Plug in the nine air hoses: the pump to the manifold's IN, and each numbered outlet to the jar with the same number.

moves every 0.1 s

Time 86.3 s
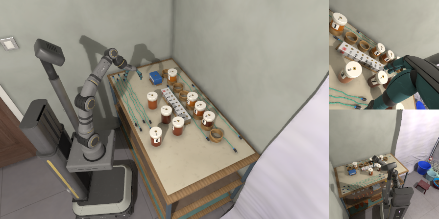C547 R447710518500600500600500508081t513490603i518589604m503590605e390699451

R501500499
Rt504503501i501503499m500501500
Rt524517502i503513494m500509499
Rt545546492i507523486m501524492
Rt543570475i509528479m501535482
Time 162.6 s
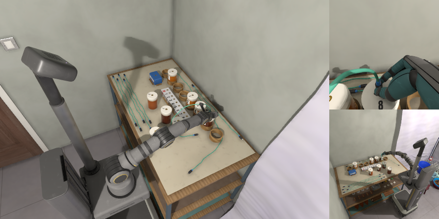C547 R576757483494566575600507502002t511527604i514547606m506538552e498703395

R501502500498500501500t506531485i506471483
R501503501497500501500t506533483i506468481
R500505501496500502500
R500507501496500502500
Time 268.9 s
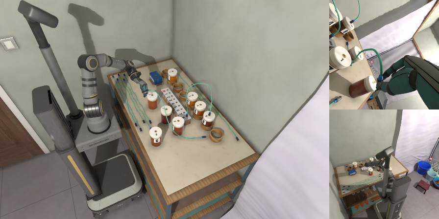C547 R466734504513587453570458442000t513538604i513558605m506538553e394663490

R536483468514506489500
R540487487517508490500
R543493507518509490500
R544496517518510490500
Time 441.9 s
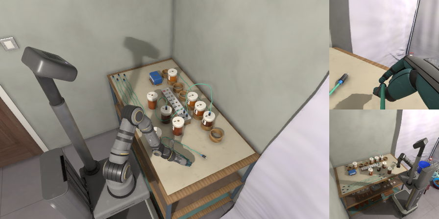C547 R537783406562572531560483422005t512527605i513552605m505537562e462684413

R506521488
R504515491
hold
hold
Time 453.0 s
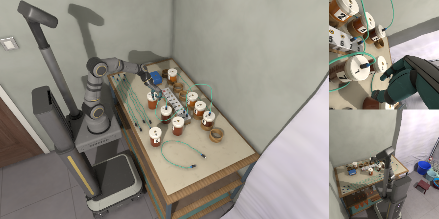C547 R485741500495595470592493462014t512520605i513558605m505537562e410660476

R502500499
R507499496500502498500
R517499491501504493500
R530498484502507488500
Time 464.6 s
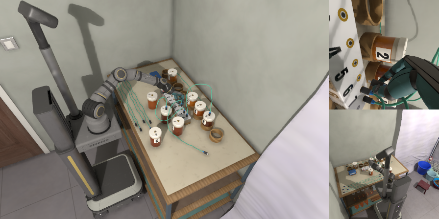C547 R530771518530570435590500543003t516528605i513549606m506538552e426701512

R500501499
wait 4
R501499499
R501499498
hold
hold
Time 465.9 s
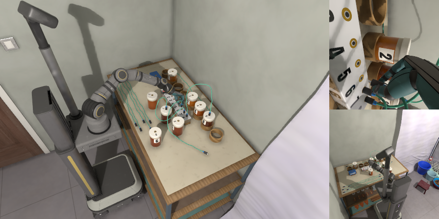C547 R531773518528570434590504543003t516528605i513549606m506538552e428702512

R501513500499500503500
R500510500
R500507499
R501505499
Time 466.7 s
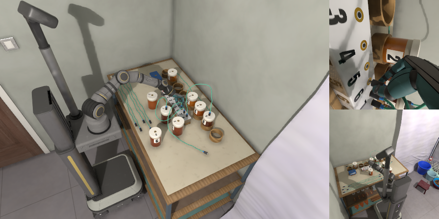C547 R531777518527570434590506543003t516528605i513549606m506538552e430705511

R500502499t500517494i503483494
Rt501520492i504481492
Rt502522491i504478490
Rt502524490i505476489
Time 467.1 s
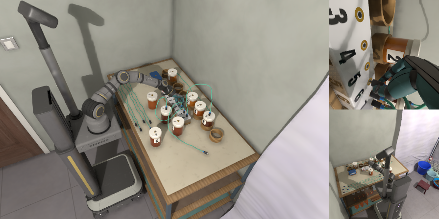C547 R531777518527570434590506543002t515529605i513549606m506538552e430705511

Rt502526488i505474487
Rt503529485i506471484m500500501
R500502499501500500500t503532483i507468482
R499502499502500500500i507468481
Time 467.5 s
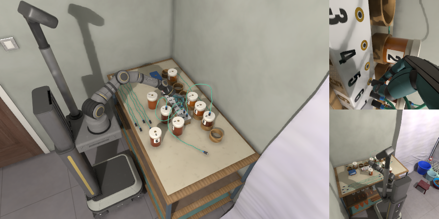C547 R531778518527570434590506543001t515530604i513549606m506538553e430705512

R499504498502500499500
R499505498502500499500
R499508498
R499510498
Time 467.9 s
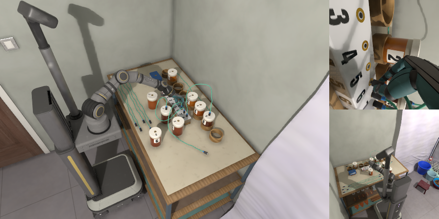C547 R530778518528571436590503543001t515530604i513549606m506538553e429705512

R500510498
R500510498
hold
hold
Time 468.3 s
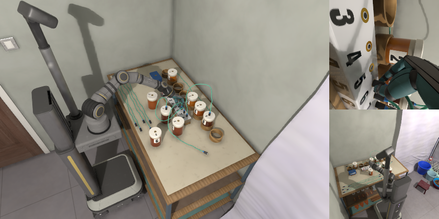C547 R531780518528571436590503543001t513530604i513550606m506538553e429706512

hold
hold
Rt506531484
R499506498
R499504498
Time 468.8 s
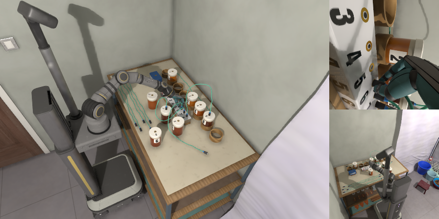C547 R530780518528571436590503543001t514530604i513550606m506538553e429706512

R500502498
R500501498
R500499499
hold
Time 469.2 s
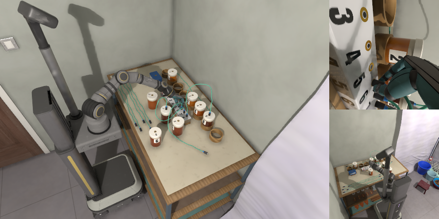C547 R530779518528571436590504543001t515530604i513549606m506538553e429706512

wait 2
Rt502517494i503482493
R500501499t499500500i500499500
R500501499499500500500t500499500i500501500
R500500500t500499500i500501500
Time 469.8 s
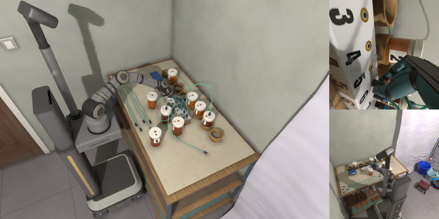C547 R530780518528571435590504543004t515528605i513552607m506538553e429706512

R499498502t501498499i500501499
R497494506t501498499i500502499
R495488511t500492500i500508499m500499503
R493481516t498493500m500500504
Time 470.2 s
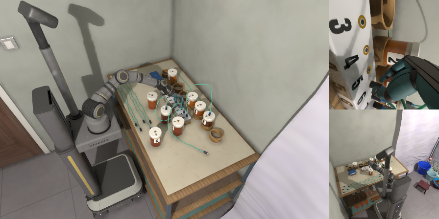C547 R529777520528571435590504543010t515524604i513556605m506538554e429705513

R489470519i500505500m500499506
R486461519t498498500i500501500m500500505
R484451514i500499500m500500504
R483447508m500499503
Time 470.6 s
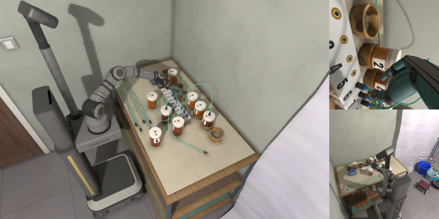C547 R524764526528571435590504543015t513520604i513559605m506537560e424698512

R485450503500500500500m500499503
R488458501m500500501
R493474500m500500501
R497487499
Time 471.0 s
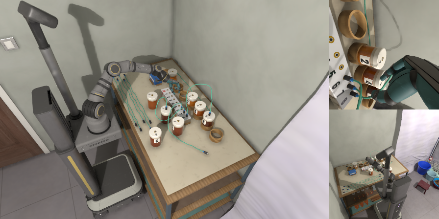C547 R520750527528571435590504544015t513520604i513558605m506537562e419688510

hold
hold
hold
R503492494500499500500
R506482488501497500500
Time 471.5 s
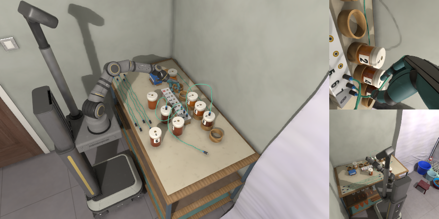C547 R521749526529571435590504544015t513520604i513558605m506536562e419687509

R512471477501494499500
R515468468501491499500
R519475460501489498500
R519486457502487498500
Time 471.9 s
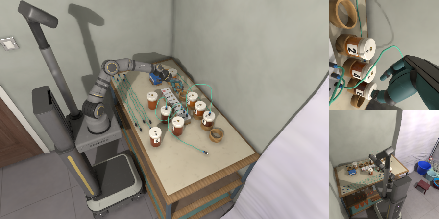C547 R526739516537571440585502553015t513520604i513558605m506536562e419679502

R518496459502488498500
R514501466502489499500
R509502479
R504501490
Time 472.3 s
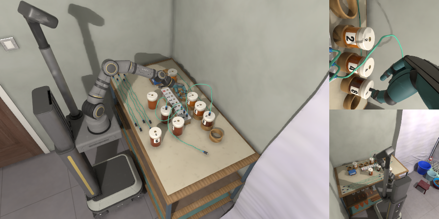C547 R531739505544571446578500563015t513520604i513558605m506536562e421674495

hold
hold
hold
B500493500
B500481500
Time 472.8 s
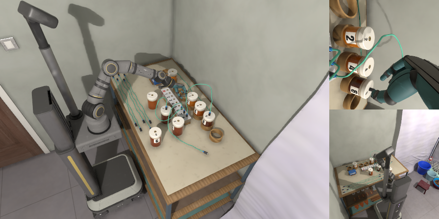C547 R531739505544571446578500563015t513520604i513558605m506536562e421674494

B500466500
B500453499
B500443499
B500436499
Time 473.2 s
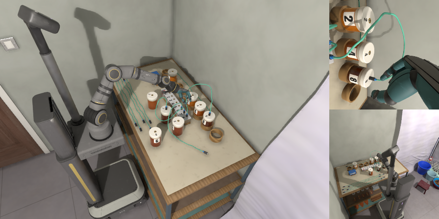C547 R539739489544571446578500563015t513520604i513558605m506536562e429674479

B500432499
B500432499
B500436500
B500444500
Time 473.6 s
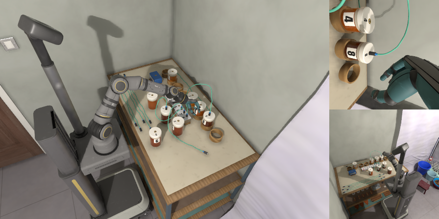C547 R550739465544572446578500563015t513520604i513558605m506536562e440674455

B500455500
B500468499
B500482499
hold
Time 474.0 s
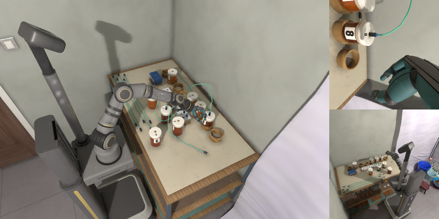C547 R557739452544572446578500562015t513520604i513558605m506536562e446674442

hold
hold
hold
R501501498
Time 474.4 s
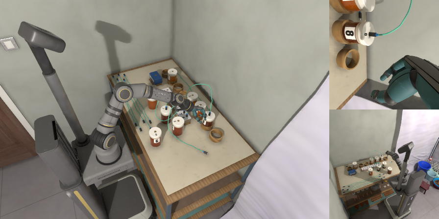C547 R556739452544571445578500562015t513520604i513558605m506536562e446674442

R503510495500497500500
R505521490500494500500
R508536480501490499500
R510547472502488499500
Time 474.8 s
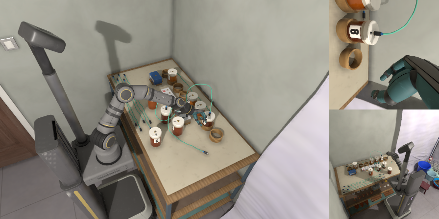C547 R558745450547571448574499567015t513520604i513558605m506536562e449675443

R510554467502487499500
R510557466502487499500
R508557466502487499500
R507557467503487499500
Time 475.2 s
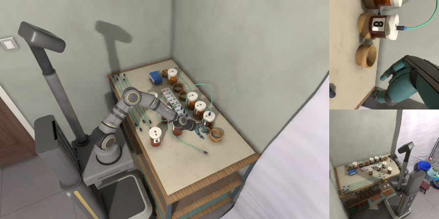C547 R562765439555572457563497577015t513520604i513558605m506536562e458684444

R506551471502488499500
R505545477502490499500
R503533484501493499500e519528497
R502524489501495499500
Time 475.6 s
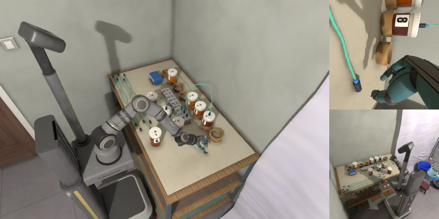C547 R564781430561572466553495584015t513520604i513558605m506536562e467695442

R501513494
hold
hold
hold
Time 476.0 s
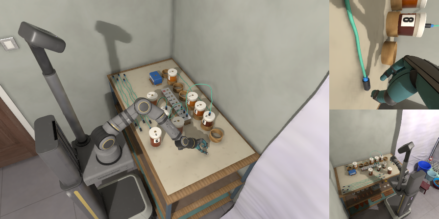C547 R564784429562572468551494586015t513520604i513558605m506536562e469698442

R499507499501502501500
R499514499501503501500
R499518499
R499515500500502500500
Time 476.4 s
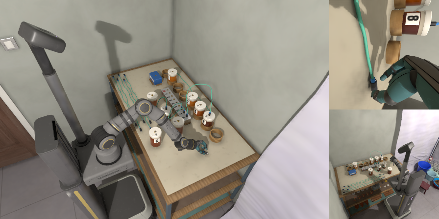C547 R564789429561572467553494584015t513520604i513558605m506536562e470701443

R500511500
R500508500
R500505500
hold
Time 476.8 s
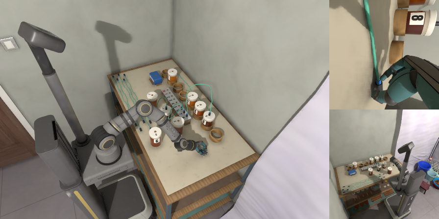C547 R563791429561572466554494584014t512521604i513558605m506536562e470703443

R500502499
Rt502502500i500497500
Rt502504500i500495500
R501502499i500495500
Rt501504500i500495500
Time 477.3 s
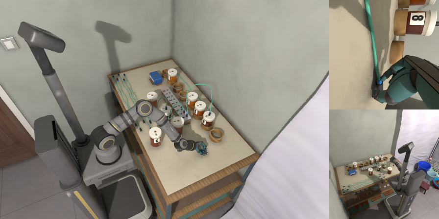C547 R563791429560572466554494584011t511522604i513555606m506536562e470703443

R501502500t501504500i500495500
Rt502504500i501494500
Rt502505500i501494500
Rt502505500i501493500
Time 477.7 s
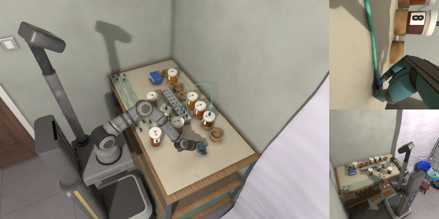C547 R563791429561572466554494584006t511524604i513550606m506536562e470703443

Rt502505500i501493499
Rt502505499i501493498
Rt503514495i503484493m500500498
Rt504523491i505476488m500500497
